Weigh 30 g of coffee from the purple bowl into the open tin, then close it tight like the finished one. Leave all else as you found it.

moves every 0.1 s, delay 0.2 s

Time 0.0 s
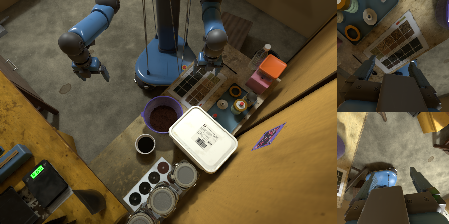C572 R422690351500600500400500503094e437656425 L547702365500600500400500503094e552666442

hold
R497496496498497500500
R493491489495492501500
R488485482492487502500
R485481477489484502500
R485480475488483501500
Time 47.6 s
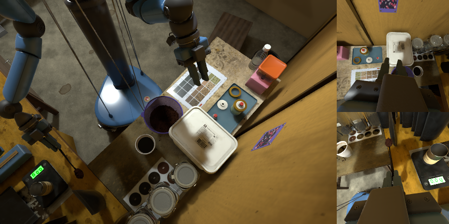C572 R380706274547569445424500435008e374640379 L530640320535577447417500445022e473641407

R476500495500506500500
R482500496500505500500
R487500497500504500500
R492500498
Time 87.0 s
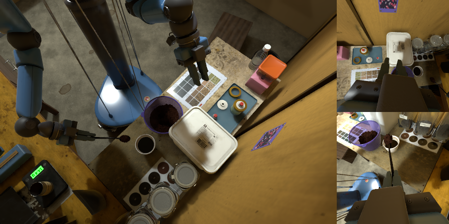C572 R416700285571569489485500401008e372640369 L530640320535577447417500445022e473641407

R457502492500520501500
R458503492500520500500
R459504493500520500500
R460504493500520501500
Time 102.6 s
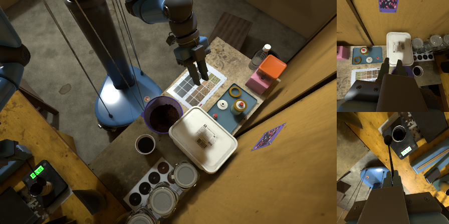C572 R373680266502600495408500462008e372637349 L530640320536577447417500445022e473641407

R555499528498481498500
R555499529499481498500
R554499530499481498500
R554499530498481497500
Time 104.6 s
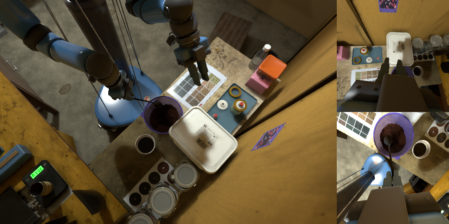C572 R464679324521598500497500400008e385639365 L530640320536577447417500445022e473641407

R499500500500500509500
R498502500500500519500
R505514499501500524500
R512526499501500525500
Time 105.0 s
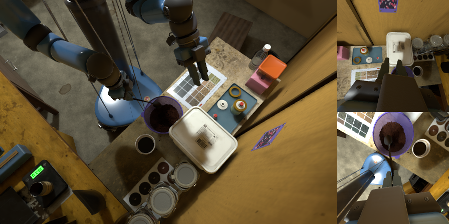C572 R463679324512599499497500400008e391638362 L530640320536577447417500445022e473641407

R515532500500500521500
R514534500500500515500
R512536500
R512536500500500495500
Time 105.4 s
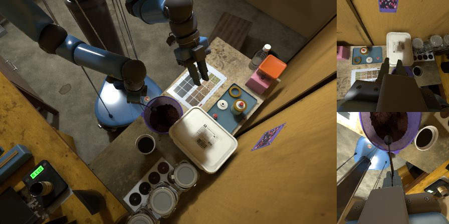C572 R469691323478597500497500400008e411630356 L530640320536577447417500445022e473641407

R513535500499500485500
R513530500499500477500
R511523500500499472500
R507514500499499470500
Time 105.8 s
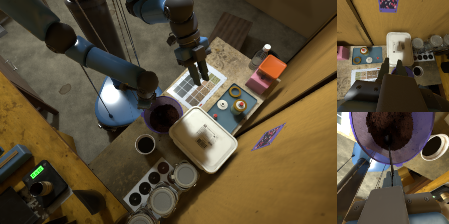C572 R475706323488599500497499400008e409631356 L530640320535577447417500445022e473641407

R501506501499500470500
R495499501499500471500
R490495500499500471500
R487494501499500471500
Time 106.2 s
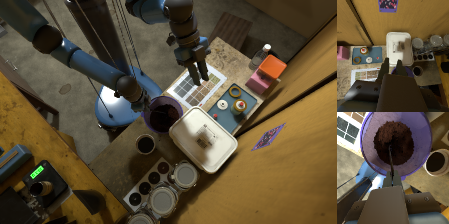C572 R477711323535594499498500400008e389638364 L530640320535577447417500445022e473641407

R486493501499500474500
R486491500500500479500
R487491498500501486500
R490494496499502494500
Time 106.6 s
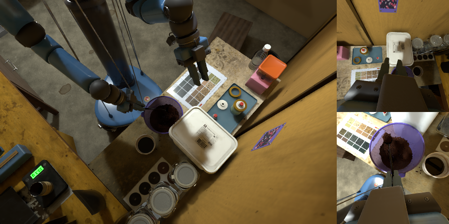C572 R471709323565576499498500400008e373641373 L530640320535577447417500445022e473641407

R491496492500503498500
R488496488500504500500
R483494484500506500500
R478492480500507500500
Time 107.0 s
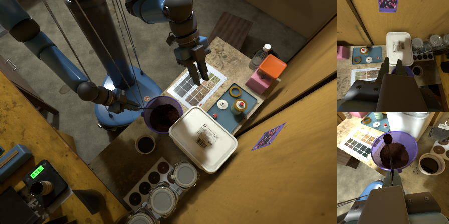C572 R467706320572569496495500400008e369641376 L530640320535577447417500445022e473641407

R473493478500509500500
R468494477500510500500
R462494476500511500500
R456495475500512500500
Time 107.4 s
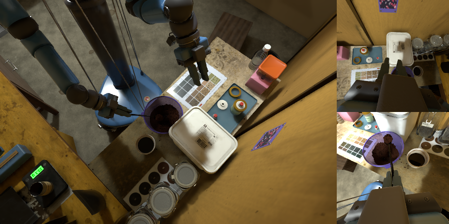C572 R456703312571569488483500401008e367640380 L530640320535577447417500445022e473641407

R452496474500513500500
R447497473500514501500
R443498472499515501500
R442499473499516500500
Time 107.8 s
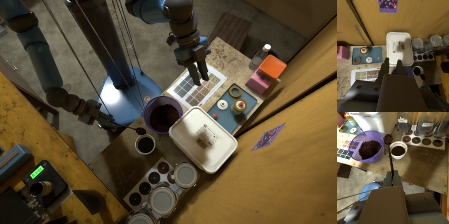C572 R436701300568569475465500406008e367639387 L530640320535577447417500445022e473641407

R442499473500516500500
R442501474500515501500
R445502476500514501500
R449503479500514501500
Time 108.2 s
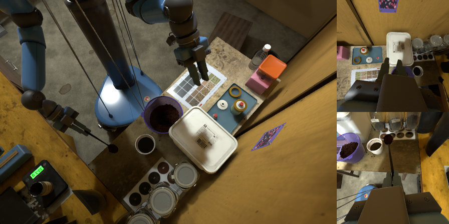C572 R407700287559569458442500418008e372639389 L530640320535577447417500445022e473641407

R452504483500513501500
R456505486500512500500
R460505489500510500500
R464506492500509501500
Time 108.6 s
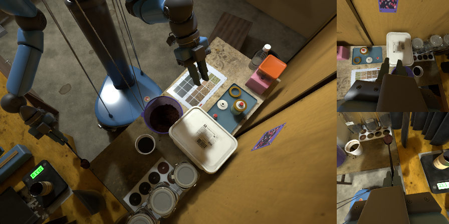C572 R386702279550569448428500431008e375640385 L530640320535577447417500445022e473641407

R468506495500508501500
R473506498500507500500
R479504499500506500500
R484504499500504500500
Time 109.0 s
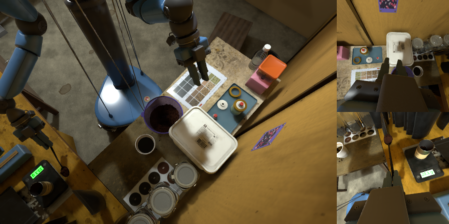C572 R373704277544569443421500439008e375640382 L530640320535577447417500445022e473641407

R489502499500503500500
hold
hold
hold
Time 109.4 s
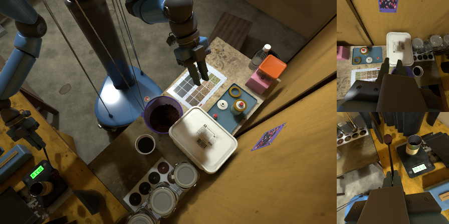C572 R367705276541569440417500444008e375640381 L530640320536577447417500445022e473641407

hold
hold
R497501499500502500500
R494501497500506500500
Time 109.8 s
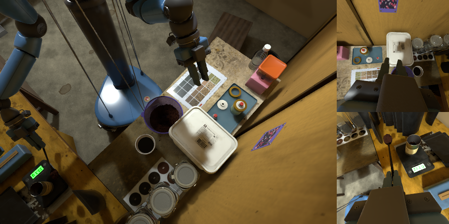C572 R367705276540569440417500444008e375640381 L530640320536577447417500445022e473641407

R490502495500510500500
R488502493500512500500
R487502491500513500500
R486503490500514500500
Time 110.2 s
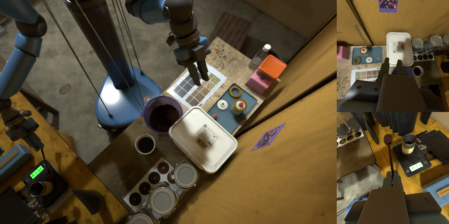C572 R364706275534569436412500453008e375640381 L530640320536577447417500445022e473641407

R488502491500513500500
R491500492501511501500
R494496494505507502500
R497491497509503502500
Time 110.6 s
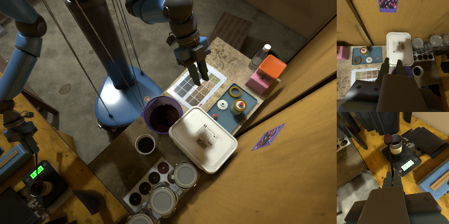C572 R359707271521570431404500472008e375640381 L530640320536577447417500445022e473641407

R499486498513501503500
R500483498516500504500
R500480496520500505500
R501477493523500505500
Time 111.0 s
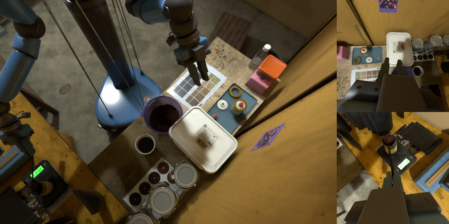C572 R357703269514580442403500476008e373641377 L530640320536577447417500445022e473641407

R503475489525500506500
R503475486526500506500
R504476483526500506500
R505478481525500506500
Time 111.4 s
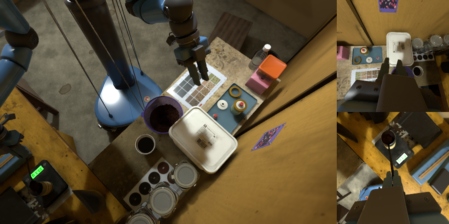C572 R358693266506596473403499477008e369639356 L530640320536577447417500445022e473641407

R506480478525500505500
R506482477524500505500
R505485479520499505500
R504489484515499504500
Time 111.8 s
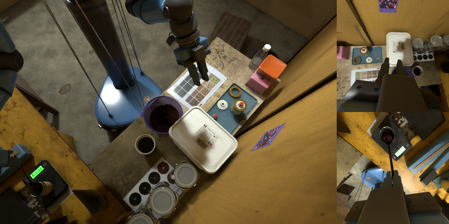C572 R360684257497599511403500477008e369627326 L530640320536577447417500445022e473641407

R502494492508500502500
hold
R500500501
hold
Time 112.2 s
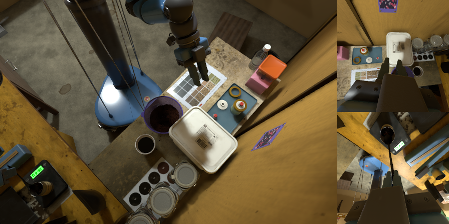C572 R362680251492595530403499476008e369618313 L530640320535577447417500445022e473641407

hold
hold
hold
hold
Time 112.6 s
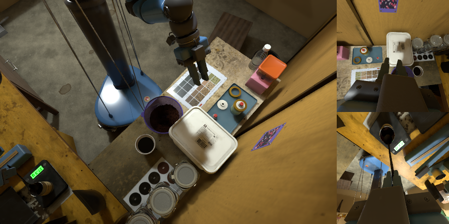C572 R362680251492595529403499476008e369618313 L530640321536577447417500445022e473641407

hold
hold
hold
R498500508493500498500
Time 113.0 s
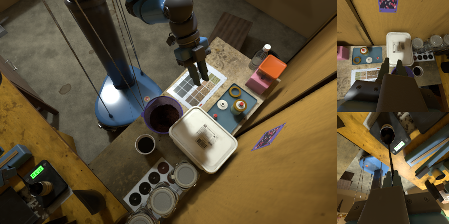C572 R362680251492595530403499476008e369618313 L530640320536577447417500445022e473641407

R497500515486500496500
R497500521483500495500
R499501524481499495500
R507501525484497496500
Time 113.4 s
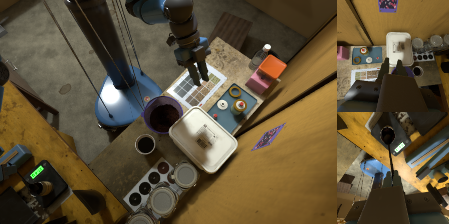C572 R361680255496599516403500476008e368629328 L530641320535577447417500445022e473641407

R519500524491495498500
R531500525496492499500
R540500529498490499500
R546500533498488499500
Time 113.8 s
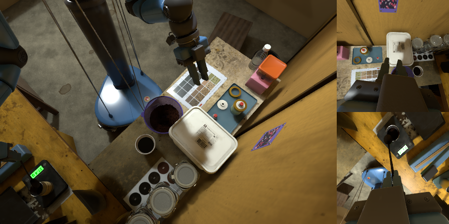C572 R366680266501600496404500471008e371637348 L530640321536577447417500445022e473640407

R550500535498487499500
R552499537498486499500
R553499537498486498500
R553499536498487497500
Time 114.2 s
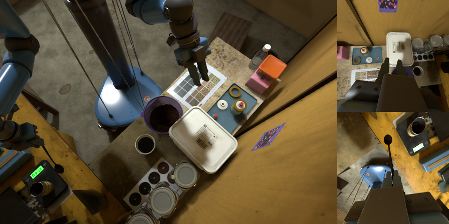C572 R387680280502600493412499453008e374640363 L530640320536577447417500445022e473641407

R554500534499486498500
R555500533499486498500
R556500533498486497500
R557499533498486497500
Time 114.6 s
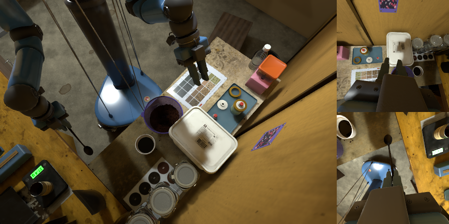C572 R410680296506599491423499436008e373641372 L530640320536577447417500445022e473641407

R557499532499486497500
R557499531499486497500
R558500531499486497500
R556500528499487497500
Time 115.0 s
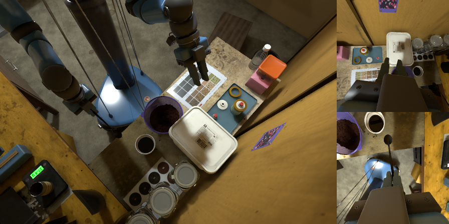C572 R435679311512599490439499421008e374641372 L530640320536577447417500445022e473641407

R551499524499488497500
R542499520500490497500
R532499515500492498500
R520500509500495499500
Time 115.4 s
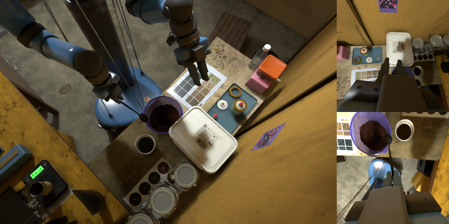C572 R457679323517598490455499411008e381640368 L530640320536577447417500445022e473641407

R508500503
hold
hold
hold
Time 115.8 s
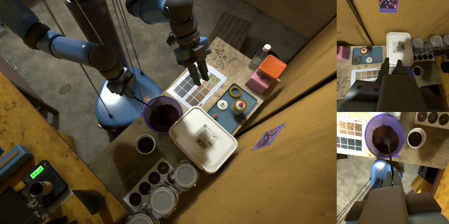C572 R465679326519598492460500408008e384640367 L530640320535577447417500445022e473641407

R498500500503500508500
R498502500507500517500
R504512497509500521500
R510523495510500522500
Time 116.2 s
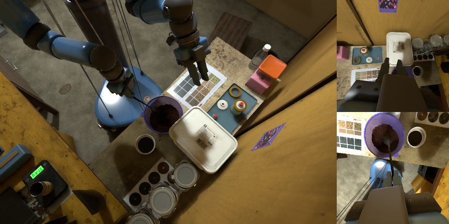C572 R464679326511599495460500408008e391638364 L530640321536577447417500445022e473641407

R513529494508500518500
R513532494506500513500
R511534495504500509500
R510534495499500499500
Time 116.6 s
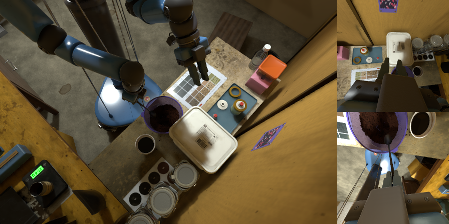C572 R468690324481598508460500408008e410630354 L530640320535577447417500445022e473641407

R511534495494500487500
R512531495491500479500
R512526494489500475500
R507518496488500473500
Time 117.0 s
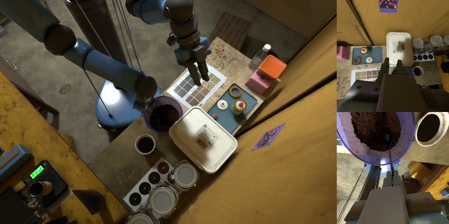C572 R474705322487599505460500408008e410630355 L530640320535577447417500445022e473641407

R502508500488500473500
R499497510491501475500
R498490518495503478500
R498490516506505482500
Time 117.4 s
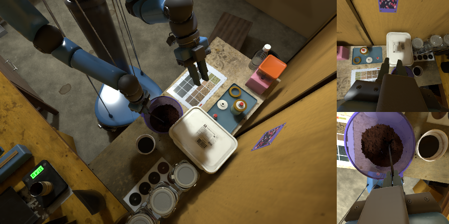C572 R477711321526596489460500408008e389638365 L530640320535577447417500445022e473641407

R500494509517508487500
R501497503522509489500
R501498500522509490500
R500498499520508491500
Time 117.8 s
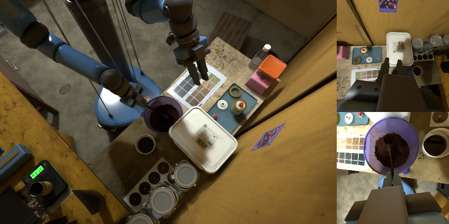C572 R476707327548588497453523415008e381640368 L530640321536577447417500445022e473640407

R500498500516506492500
R499499501510504495500
hold
hold
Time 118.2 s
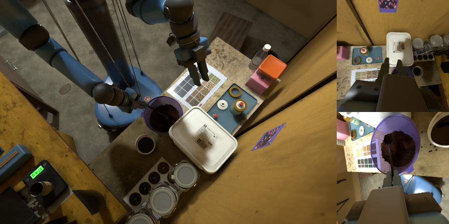C572 R477707326559579515449551430008e381640366 L530640320535577447417500445022e473641407

R500500500499499500500
R500501501492498500500
R498502502484497500500
R496504503478495500500
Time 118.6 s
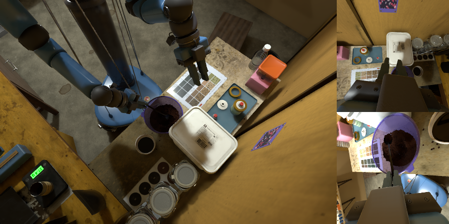C572 R476707326559579515450551430008e381640367 L530640320535577447417500445022e473641407

R495503501474494499500
R493501498473495497500
R490499495474496496500
R487497493479498495500
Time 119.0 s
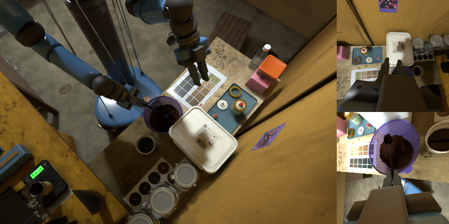C572 R475708327560579491456524413008e372641373 L530640320535577447417500445022e473641407

R487495492485499495500
R491497495491499497500
R497498498
hold
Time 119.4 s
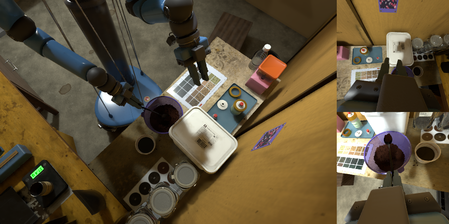C572 R469707324566570472460501408008e364640378 L530640320535577447417500445022e473641407

hold
hold
hold
hold
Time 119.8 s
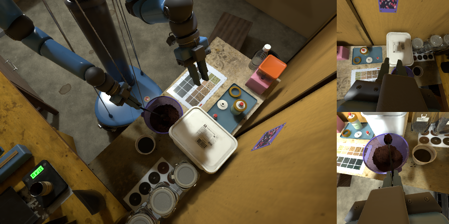C572 R469707324566569471460500408008e364640378 L530640320535577447417500445022e473641407

R496500496500501500500
R493500491500502500500
R488499486500503500500
R484499482500504500500
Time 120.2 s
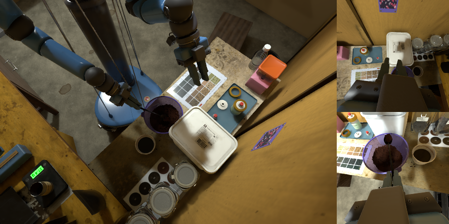C572 R468707322566569471459500409008e364640378 L530640320536577447417500445022e473641407

R478499477500505500500
R472498473500505500500
R465498472499506500500
R459499472499507500500
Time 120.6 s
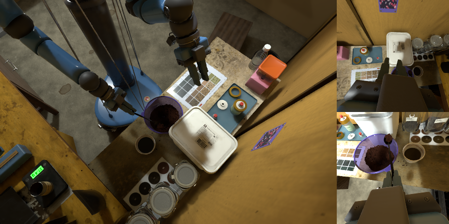C572 R460707314564569467454500411008e363640381 L530640320535577447417500445022e473641407

R452499471500509500500
R446499470500509500500
R443500470500509501500
R440500470500510501500
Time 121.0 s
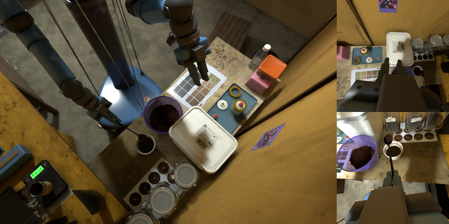C572 R441706301560569460444500417008e363639388 L530640320535577447417500445022e473641407

R439500471499510500500
R438500473499510500500
R439500475500510501500
R440500477500510501500
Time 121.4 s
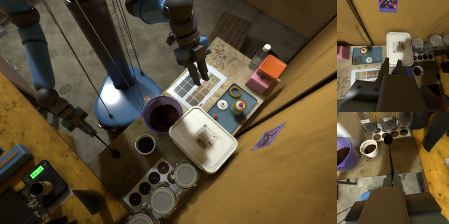C572 R411706287554569451432500427008e370639390 L530640320535577447417500445022e473641407

R444500482500509501500
R449500486500508501500
R454500490501507500500
R459500494501506500500
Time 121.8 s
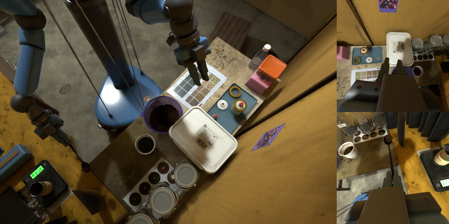C572 R390706279547569445424500435008e374640386 L530640320535577447417500445022e473641407

R465500497500505501500
R472500499500504501500
R479500500500503500500
R485500500500502500500
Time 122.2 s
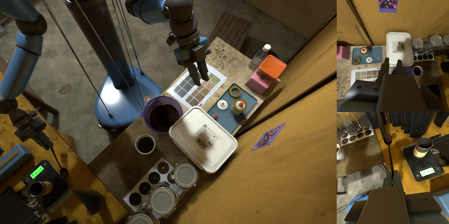C572 R373706277542569441419500441008e375640382 L530640320535577447417500445022e473641407

R492500500
hold
hold
hold
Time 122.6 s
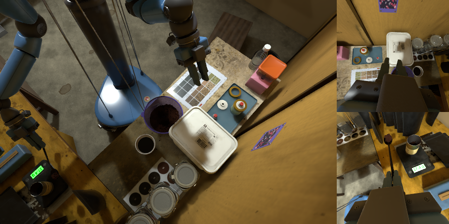C572 R367706277541569440418500443008e375640381 L530640320536577447417500445022e473641407

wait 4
R497500499500503500500
R494501497500506500500
R491502494500510500500
R488502492500512500500
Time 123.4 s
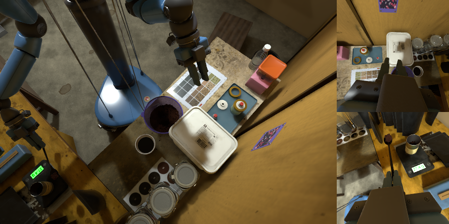C572 R366706276539569439416500446008e375640381 L530640320536577447417500445022e473641407

R486502491500514500500
R486503490500515500500
R488502490500513500500
R491500491501510501500
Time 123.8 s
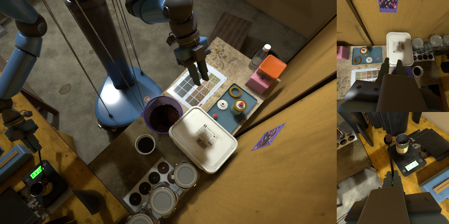C572 R361707273527569433407500463008e375640381 L530640320536577447417500445022e473641407

R494496494505507502500
R497491497509503502500
R499487498513501503500
R500483498516500504500
